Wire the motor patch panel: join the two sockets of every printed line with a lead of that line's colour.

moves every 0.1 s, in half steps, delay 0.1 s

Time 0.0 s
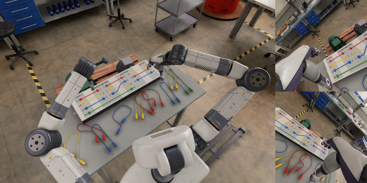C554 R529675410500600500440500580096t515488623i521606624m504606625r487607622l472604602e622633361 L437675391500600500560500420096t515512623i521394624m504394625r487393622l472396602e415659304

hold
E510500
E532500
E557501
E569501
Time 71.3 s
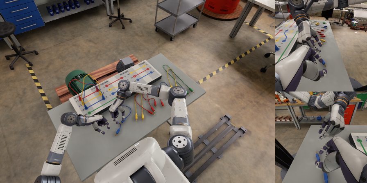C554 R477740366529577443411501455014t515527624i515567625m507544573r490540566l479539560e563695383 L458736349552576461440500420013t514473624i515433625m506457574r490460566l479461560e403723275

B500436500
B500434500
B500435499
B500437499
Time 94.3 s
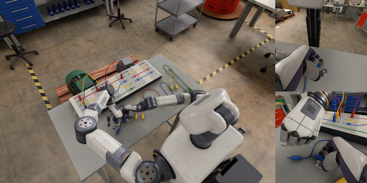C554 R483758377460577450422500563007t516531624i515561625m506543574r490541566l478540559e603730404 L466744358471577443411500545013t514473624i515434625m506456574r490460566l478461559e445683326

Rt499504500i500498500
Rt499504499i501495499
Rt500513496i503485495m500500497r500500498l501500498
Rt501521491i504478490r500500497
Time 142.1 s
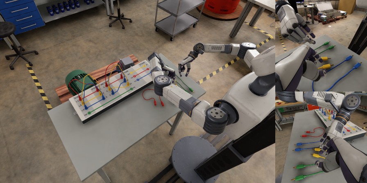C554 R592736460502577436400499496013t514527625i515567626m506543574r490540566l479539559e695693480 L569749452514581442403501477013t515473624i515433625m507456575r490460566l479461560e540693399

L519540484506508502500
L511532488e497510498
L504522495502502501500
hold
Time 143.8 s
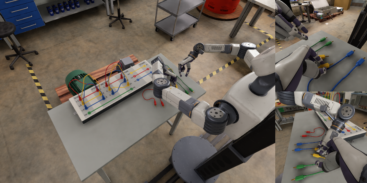C554 R592737460502577436400499496013t514527625i515567626m506543574r490540566l479539559e695693480 L572757448509583445402499483001t517466624i519444626m507456571r490460564l479461558e539696397

L498484499i499524488m500500497r500500497l501499497
R494510495500502500500 L481470496t503475490m500500497r500500497
R485528487500504500500 L455456490m500500497r500500497l500500498
R476544478500506497500 L443454486m500500497r500499497l500500498
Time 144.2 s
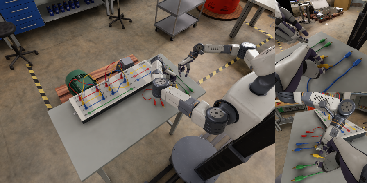C554 R591738460501577436400499497013t514527625i515567626m506543574r490540566l479539559e695694480 L570753448509583445402500483000t513466624i518444625m507456568r490460560l479460555e537694396

R469554475500510497500e477516498 L448464487m500500497l500500498
R472544480500508500500 L467480491
R489522492 Lm500499498r500499498l500499498
hold
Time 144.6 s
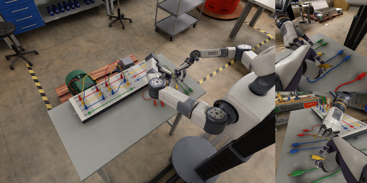C554 R585748455499576436400500502013t514527625i515567626m506543574r490540566l479539559e691697480 L560746445510583445402500482000t513465624i518444625m507456564r490459558l479460553e532690392

hold
Lm500499499r499499499l500499499
L498500499
hold
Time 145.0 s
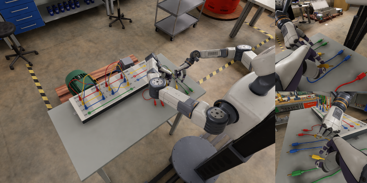C554 R586748455499577436400500502013t514527625i515567626m506543574r490540566l479539559e691698480 L560746445509583445402500483001t513465624i518444625m507455563r490458556l478459551e532690392

hold
R491514491
R486528482500498500500
R482538477
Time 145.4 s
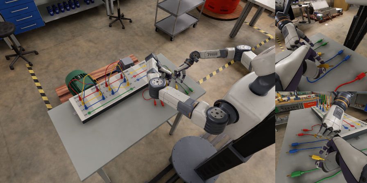C554 R584750454499577436400500502013t514527625i515567626m506543574r490540566l479539559e690698480 L560746445509583445402500483001t513465624i518444625m507454563r490458556l478458551e532690392

R485540479500498500500
R493534485500498500500
R497522493
hold
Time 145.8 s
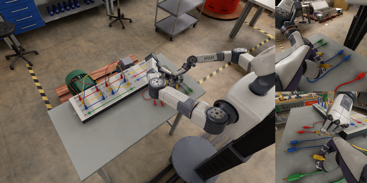C554 R582757450500576436400500500013t514527625i515567626m506543574r490540566l479539559e686703478 L560746445510583445402500483001t513465624i518444625m507454563r490458556l478458551e532690392

hold
Rt499506500i500494500
hold
Ri501494500
Rt499506500i501494500
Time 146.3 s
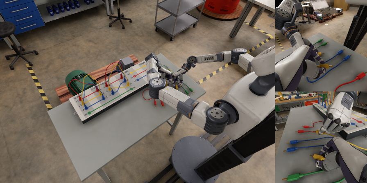C554 R582757450500577436400500500008t516530625i515563626m506543574r490540566l479539559e686704478 L560746445509583445402500483001t513465624i518444625m507454563r490458556l478458551e532690392

Rt500506498i501494498
Rt500516495i502485495m500500498r500500497l500500498
R500500500t501522491i504479491m500500497
R502488501t500517494i503484494m500500497r500500497l501500497
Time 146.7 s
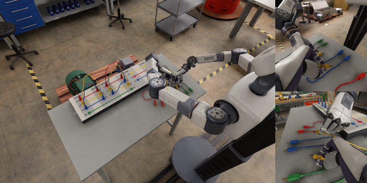C554 R582758450500577436400500500002t516534625i516558625m506543574r490540566l479539559e686704478 L560746445509583445402500483001t513465624i518444625m507454563r490458556l478458551e532690392

R502472501t500511496i500489496m500500497r500500497
R505454504t503510497m500500497r500500497l501501498 L500500500
R508444506m500500497r500500497l500500498e511464513
R506458505t504511497m500500497r500500497l500500498e507470510
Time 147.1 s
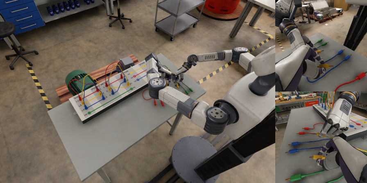C554 R583752450500577436400500500001t514535624i517558625m506544570r490540562l479540556e687701479 L560746445510583445402500482001t513465624i518444625m507454563r490458556l478458551e532690392

R503482502e502488504
Rm500500497r500501497l500501498
hold
Ri501490496m500500497l500501498
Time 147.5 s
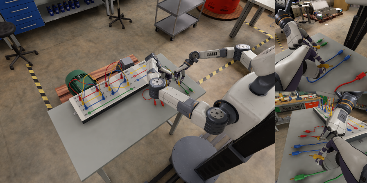C554 R583747451500577436400500500002t516534624i516558625m506544566r490540559l479540553e688697480 L560746445510583445402500483001t513465624i518444625m507454563r490458556l478458551e532690392

R500500500
Rm500501498r500501499l500501499 Lt504476491i502522490r500499500
Lt504479492i502520491
Lt504482494i501517493
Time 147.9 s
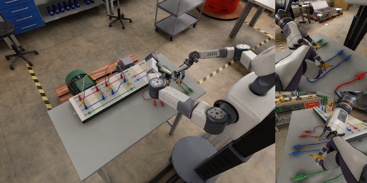C554 R583747451500577436400500500002t517535624i516558625m506544564r490541557l478541552e688697480 L560746445509583445402500483001t513465624i518444625m507454563r490458556l478458551e532690392

Rr499501499 Lt504483494i501516493
Lt504484495i502515494
Lt503485495i502514494
Lt503486496i502514495
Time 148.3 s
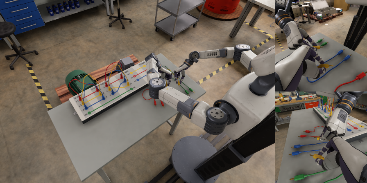C554 R583747451500577436400500500002t517535624i516558625m506545563r490542556l478542551e688697480 L560746445510583445402500483002t514466624i517443626m507454563r490457556l478458551e532690392

R500498500 Lt502487496
R500492500506498502500 L498494499504498501500i501513495
R500484500512496504500 L498484499510496503500i501513495
R500470500518494506500 L498472496521494505500e458472462
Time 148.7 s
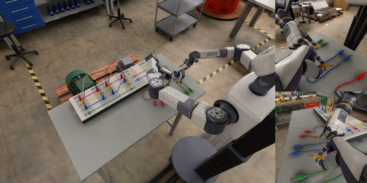C554 R583746451500578437400499500002t517535624i516558625m506545563r490542556l478542551e688697480 L560746445510584446402500482002t513466624i517443626m507454563r490457556l478458551e531690391

R500460500527492507500 L497462493529490508500e445462443
R500454500533490509500 L497454490535488510500e442462433
R501452498535488510500 L498452489535488510500e449466434
R503450500533488512500 L497452490535488510500
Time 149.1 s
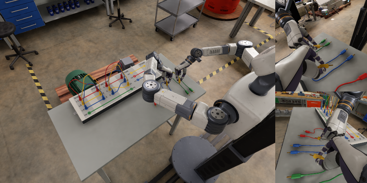C554 R583739452498588452400495493002t517535624i516558625m506545563r490542556l478542551e689690482 L560739445507593464403498476002t513466624i516443625m507454563r490457556l478458551e521683381

R502452501532488511500 L497454493535488510500
R502454501535488510500 L497456493535490510500
R500456500535488510500 L499460492535490510500t501488496
R498466503532490511500 L496468492535488510500
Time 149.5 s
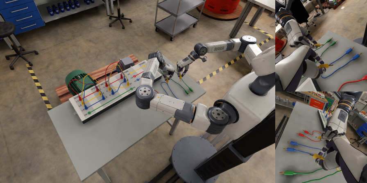C554 R584728453494597476402490482002t517535624i516558625m506545563r490542556l478542551e691681483 L559729444501599490406498467002t513466624i516443625m507454563r490457556l478458551e512677366

R497476508532490511500 L494476495535488510500
R496486509535488510500 L492486497535488510500e484486444
R495492511535488510500e497492500 L491494499535488510500e487492446
R495496511533488512500e500490500 L490498500533490512500
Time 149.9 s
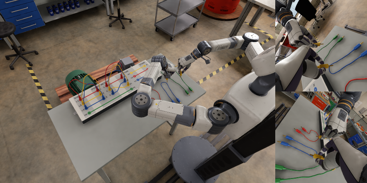C554 R583723455487599500405488471002t517535624i516558625m506545563r490542556l478542551e691677484 L557724444493598516409500458002t513466624i516443625m507454563r490457556l478458551e508674354

R495496514533490512500e503490500 L491500499533490512500
R495496514533490512500e503494500 L491498499536488511500
R496498512535488510500t500511497r500501500 L491498499536488511500
R496498512535488510500 L491500499535488510500
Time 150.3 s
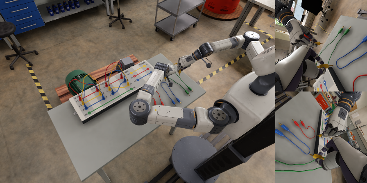C554 R581722458479595521408488462002t517535624i516558625m506545563r490542556l478542551e691675484 L555723445483592537412503452002t513466624i516443625m507454563r490457556l478458551e506674343

R495498514535490510500 L492500501535490510500
R495500514533490512500 L492500501536490511500
R495500514533488512500 L493500500536488511500
R495500514535488510500 L493498500536488511500
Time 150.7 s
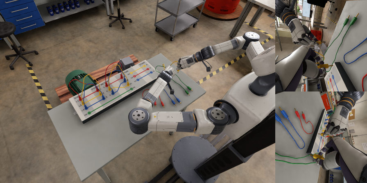C554 R580721462469585542413492452002t516535624i516558625m506545563r490543556l478542551e692676484 L553722446473577557416510447002t513466624i516443625m507454563r490457556l478458551e506679334

R495498514535490510500 L492498501535488513500
R495498511530490509500 L490500503532490511500t500487496
R495500511524492508500 L490500503526492509500
R497500508515494506500 L494500501517494507500
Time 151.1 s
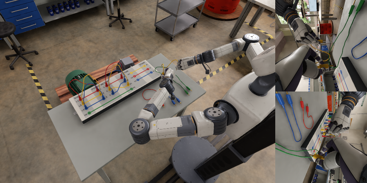C554 R578720466458568560418500443002t516535624i516558625m506545563r490543556l478542551e693679483 L551721446461556573420519443002t512466624i516443625m507454563r490457556l478458551e508692327

R499500504508498503500 L497500500509498504500
hold
R500500500 L499500502502500501500t503488496
hold
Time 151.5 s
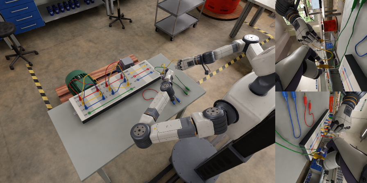C554 R578720467454561564419502441002t516535624i516558625m506545563r490543556l478542551e694680483 L550721446458548577421521443002t510466624i516443625m507454563r490457556l478458551e510697325

hold
B500501500
B499509500
B499524500
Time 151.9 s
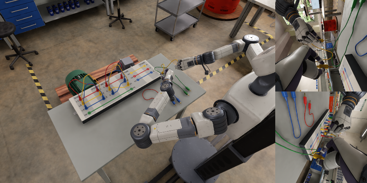C554 R578720467454562564419502441002t516535624i516558625m506545563r490543556l478542551e694680483 L550721447457548577421521443002t511466624i516443625m507454563r490457556l478458551e510698325

B500540499
Lt504488497 B500549499
B499551500
B499546500
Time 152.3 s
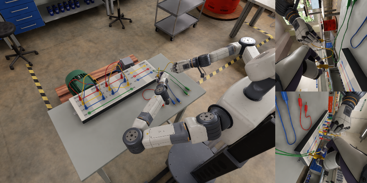C554 R566720459454562564419502441002t516535624i516558625m506545563r490543556l478542551e682680474 L538721438457548577421521443002t511466624i516443625m507454563r490457556l478458551e498698317

B500534500
B500516500
hold
hold
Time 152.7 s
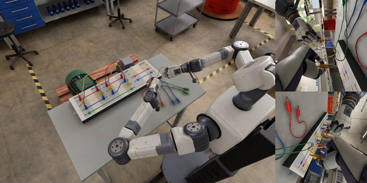C554 R553720449455562565419503441002t516535624i516558625m506545563r490543556l478542551e670680465 L525721428458548577421521443002t511466624i516443625m507454563r490457556l478458551e486698307

hold
hold
hold
hold
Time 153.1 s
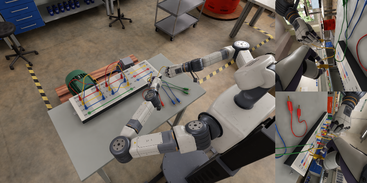C554 R555720450454562564419502441002t516535624i516558625m506545563r490543556l478542551e670680465 L527721430457548577421521443002t511466624i516443625m507454563r490457556l478458551e486698308

hold
hold
hold
R489502512 L489502512
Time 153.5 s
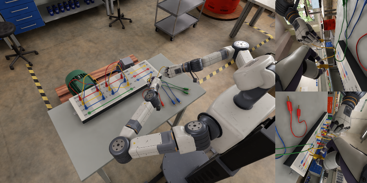C554 R554720450454562564419502441002t516535624i516558625m506545563r490543556l478542551e670680465 L527721429457548577421521443002t511466624i516443625m507454563r490457556l478458551e486698308

R477504528 L477504528
R461508554 L461508554
R447512573 L447510573
R438512583 L438512583
